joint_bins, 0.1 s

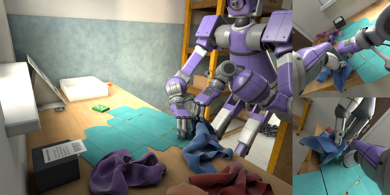R joints 58 15 -46 88 51 -44 -25, 523 87 755, 17 30 -94, 46 82 34, 0, tips 13 51 121, 22 46 124, 4 51 124, -13 51 122. L joints 50 28 -37 127 11 -96 54, 461 94 825, 0 -10 -100, -100 -9 1, 0, tips 26 -46 123, 20 -60 126, 7 -45 125, -12 -48 120. Torso joints 385. Base. Camera 1036 560 1155, -53 -78 -33, -83 55 2

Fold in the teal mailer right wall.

128 128 128 128 128 128 128 0 128 128 128 128 128 128 128 128 128 128 128 128 129 128 128 128 129 127 128 0 128 128 128 128 128 128 128 128 128 128 128 128 128 128 128 128
